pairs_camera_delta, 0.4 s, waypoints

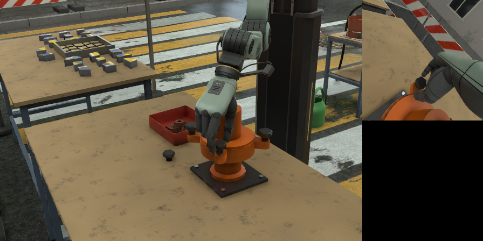R 101 55 1068, 5 91 41, -60 35 -72, 30, tips 20 22 148, 20 90 150, 8 52 87, -13 49 77. Base. Camera 1440, -5 -91 -41

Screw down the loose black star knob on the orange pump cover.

position x=+4 y=+7 z=-14 rotation rx=-0.4 ry=-9.0 rz=-4.0 grip=+1 thumb thumb_x=+0 thumb_y=+0 thumb_z=+0 index index_x=+0 index_y=+1 index_z=+0 middle middle_x=+0 middle_y=+0 middle_z=+2 ring ring_x=+0 ring_y=-1 ring_z=+3 | base forward=+0 left=+0 turn_left=+0.0
